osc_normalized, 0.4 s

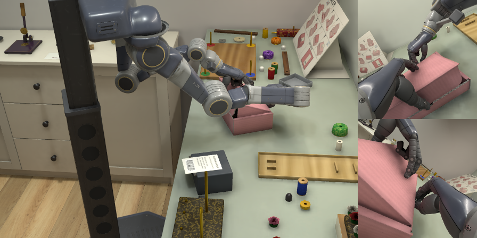R 565 1 49, -7 42 -90, 7 91 42, 0, tips 15 42 124, 24 51 125, 6 50 125, -10 41 61, -21 40 55. L 454 30 96, 12 -16 -98, -98 14 -14, 93, tips 15 10 123, 24 -97 125, 7 -99 125, -10 -40 63, -22 -39 57. Base. Camera -138 -1388 978, 21 82 -54, 96 -27 -4

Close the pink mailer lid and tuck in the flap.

[-0.102, -0.254, 0.365, -0.119, 0.002, -0.208, 1.00, 0.000, 0.000, 0.000, 0.000, 0.000, 0.000, 0.000, 0.000, 0.000, 0.000, 0.000, 0.000, 0.000, 0.000, 0.000, -0.036, -0.001, -0.014, 0.011, 0.081, -0.002, -0.97, 0.003, 0.003, 0.004, -0.001, -0.009, 0.005, -0.006, -0.027, 0.000, 0.000, 0.001, 0.008, 0.006, 0.000, 0.014, 0.000, 0.000, 0.000]
